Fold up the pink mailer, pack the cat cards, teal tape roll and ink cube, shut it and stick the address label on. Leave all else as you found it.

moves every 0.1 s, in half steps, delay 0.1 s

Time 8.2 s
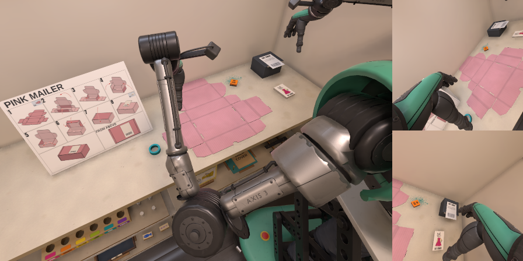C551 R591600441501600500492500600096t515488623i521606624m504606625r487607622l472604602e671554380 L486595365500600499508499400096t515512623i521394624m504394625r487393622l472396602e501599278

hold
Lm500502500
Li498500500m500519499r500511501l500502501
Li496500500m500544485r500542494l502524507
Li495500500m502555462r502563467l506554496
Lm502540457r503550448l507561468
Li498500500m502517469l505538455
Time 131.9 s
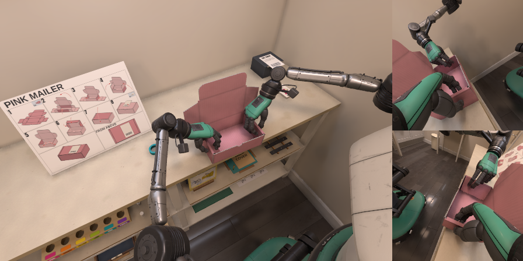C551 R557656378523595481408515464004t513545623i523564624m505565624r490544555l478542551e640599361 L508656356516598490409511460022t515465623i524429625m506427624r490459561l479460556e478624272

L507510505475502526500t501492498i499504500m500503500l500500499
L507514505473502522500t501490497i499504499m500503500r500500499
L507518505472500516500t501489496i499504499m500503499
L507522505472498512500t501487496i500504499m500503499l500500499
L505530506473498509500t501485496m500503500r499499500
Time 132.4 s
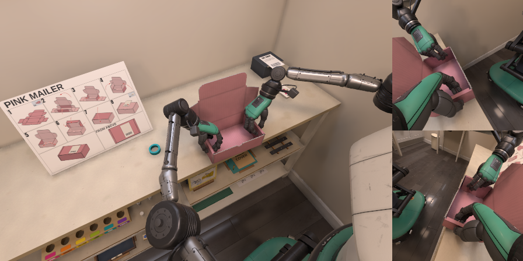C551 R557656378523595481408515464004t513545623i523564624m505565624r490544555l478542551e640599361 L508657356500595469409487461018t515465623i523433624m506431623r491459558l479460554e486617283

L503530505477498507500t502484495i500504500m500503500
L501528502486498503500t502481494m499504500r499500502
Lt502479492i499503499m499504499l500499499
Lt502478492i499504499m499505499r500500502
Lt502477491
L499522498502500504500t503476491r500500502
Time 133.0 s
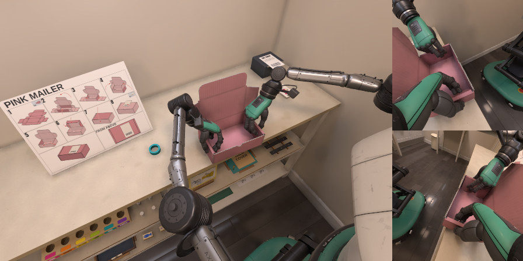C551 R557656378523595481408515465004t512546623i523564624m505565624r490544555l478542551e640599361 L509658357497593462409482463019t515467624i523436624m506431623r490457556l478459553e491614287

L501514497515502508500t503475490i499505499m500506498l501500499
L502506495523504511500t503474489m500507498r500500501e451518455
L504500496528504511500
L506494495529504512500t503473489i499508498m499509497r500500499
L507488496530506512500
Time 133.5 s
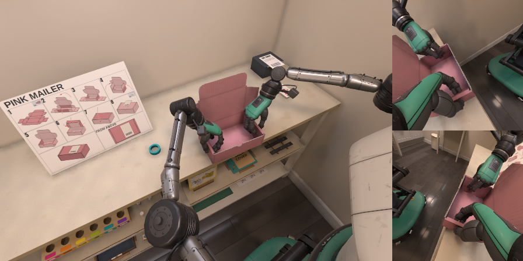C551 R557656378523595481408515464004t512545623i523564624m505565624r490544555l478542551e640599361 L509658356490597479409482462018t515465624i523434624m507431624r490457557l479459552e480618277

L505488497523506511500
L504492500512502505500i499510497l500499499
hold
hold
L503500501502500499500
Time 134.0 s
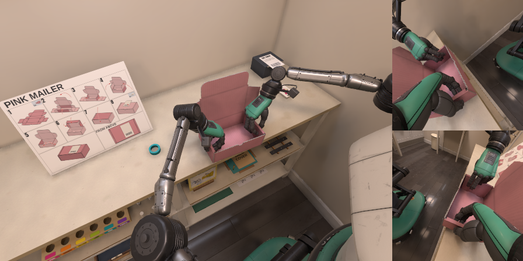C551 R557656378523595481408515465004t512545623i523564624m505565624r490544555l478542551e641599361 L509656356485599493409483462017t515465624i523434624m506432623r490457557l478458551e477619273

L500500500505500488500
L497500499511500477500
L495500498514500470500
L494498496515500468500
L496498497515500468500
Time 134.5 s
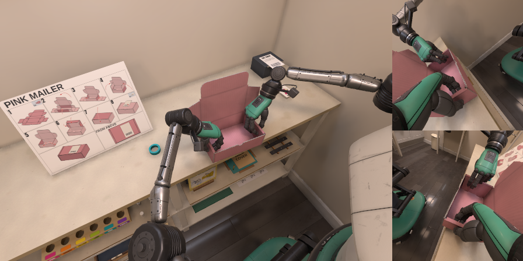C551 R557656378523595481408515464004t512545624i523564624m505565623r490544555l478542551e641599361 L508656356502600500408502461015t515463623i523433624m506433623r490457556l478458551e475625268

L496500497515500468500t503477490i499512496m500506498r499499499
L497500499514500466500e497526477
L497500499514500466500
L497500499516500465500
L496500497515500468500t503480491m500507497
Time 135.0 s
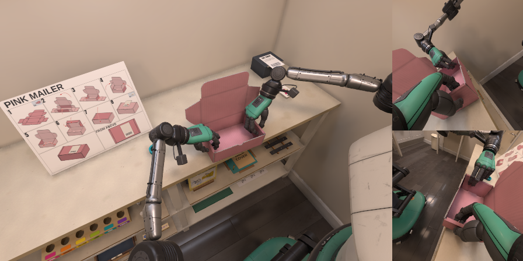C551 R557656378523595480408515465004t512545624i523563624m505565623r490544555l478542551e641599361 L508656355530595512413532463013t515461623i524433625m506432624r489457556l478458551e474632262

L499500498510500479500
L503498501504502491500t503482492i498514495m500509496
hold
hold
L503498501502500495500
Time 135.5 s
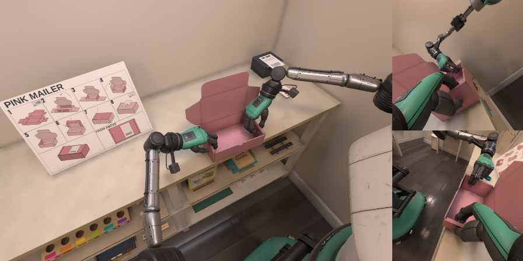C551 R557656378523595480408515465004t512545624i523563624m505565623r490544555l478542551e640599361 L507656355541590517418545465013t516460622i524432625m507431624r489457556l478458551e475635260

L503500501503500492500
L504500500503500492500
Rt505528486i498491498m501492497
hold
hold
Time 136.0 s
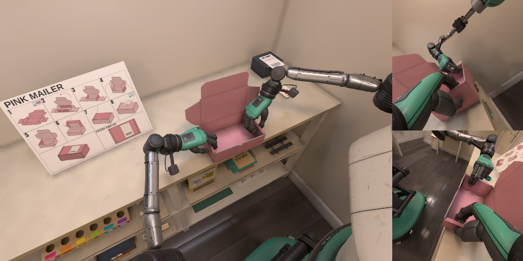C551 R557656378523595481408515464004t512545624i523563624m507565623r490544555l478542551e640599361 L507656355544588518419548465013t516460622i524432625m507431624r489457556l478458551e476636260

L506496504493502508500t503483493i498515495
L507498505482504518500
L508496507478504522500
L510500506476504523500
L509500504477504525500
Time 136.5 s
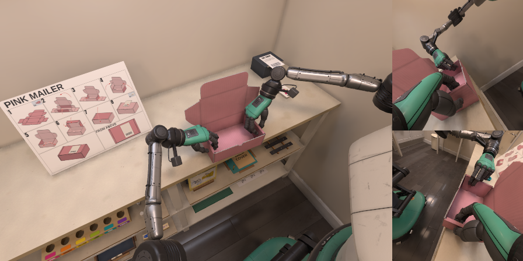C551 R557656378523595480408515464004t513545624i523564625m507565623r490544555l478542551e640599361 L508656355531595504413530462013t515461623i523434624m506433623r489457556l478458551e476630266

L509500504477502525500
L507502505477502525500t504478491i498513496m499507498
L507502505477504525500
L507502505477504525500t504475490
L507506505474502524500
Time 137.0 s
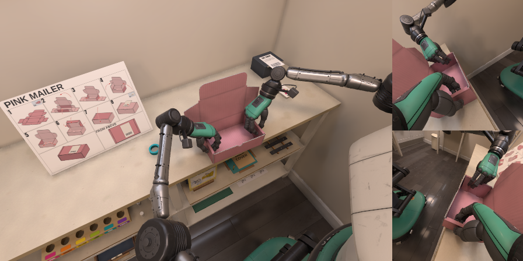C551 R557656378524595481408516464004t513545624i523564625m507565623r490544555l478542551e640599361 L508657356509598485408503461013t515464624i523437623m506435622r489457556l478458551e480622275

L504512504474500520500t505473489
L503520505473498513500
L503528505471498510500t505471487m500506499
L502532504471496510500
L501532502481498507500t504470486i499506499m500508499
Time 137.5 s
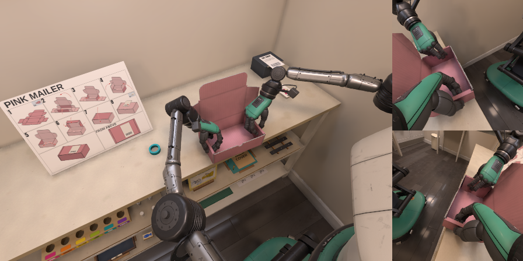C551 R557656378523595481408516464004t513545624i523564625m507565623r490544555l478542551e640599361 L509658356499593464409484462015t515466625i523439622m506434622r489457556l478458551e490615286

hold
L496528497
hold
L496526497497500504500
L498520496508500507500e474510479
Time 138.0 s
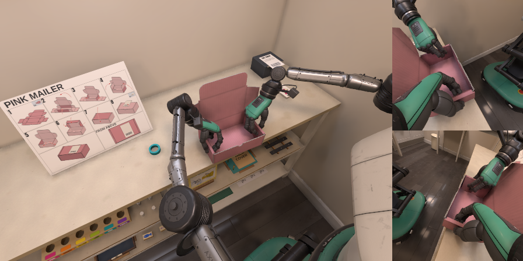C551 R557656378523595481408515465004t513545624i523564625m507565623r490544555l478542551e640599361 L509658357498592462409483462015t515466625i523439623m506434623r489456556l478458551e491614287

L500514496520502512500e453516461
L502506495527506513500e450518454
L504500494530506514500
L504496496530506514500
L504490496529506512500
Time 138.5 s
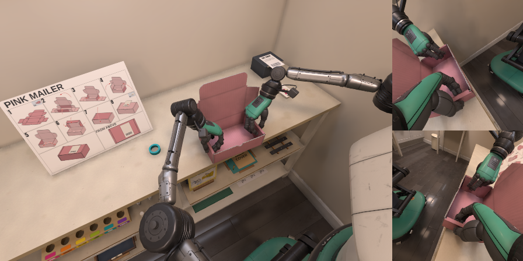C551 R557656378524595481408515464004t513545624i523564625m507565623r490544555l478542551e640599361 L509657356488598484409482462015t514466624i523438623m506434624r489456556l478458551e479617276

L504492498520504508500
hold
L503500501i499509498
hold
L503500501500500500500
L500500500505500488500
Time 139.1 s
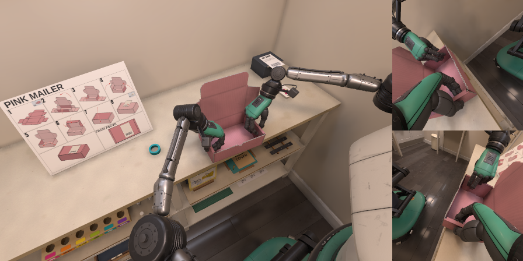C551 R557656378523595480408515464004t513545624i523564625m507565623r490544555l478541551e640599361 L509656356485599493409483462014t514466624i522437623m506435624r489456556l478458551e477618273

L495500498511500477500
L494500496514502470500
L495498498515500468500
L495498498515500468500
L495500498515500468500t504472488i499511496
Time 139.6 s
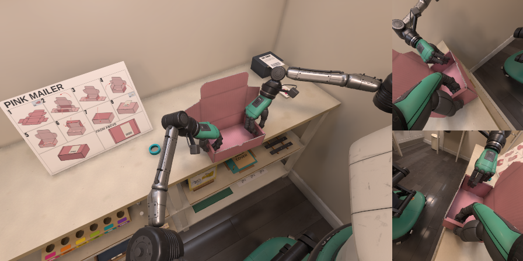C551 R557656378523595480408515464004t513545624i523564625m507565623r490544555l478541551e640599361 L508656356508600503408508461013t515463624i523436624m506435624r489456556l478458551e474625266

L495500498514500466500e496526475
L495500498514500466500t504475489i499513495m499508496
L495500498514500466500
L497502499515500468500
L500500500510500479500t504478491i498514495
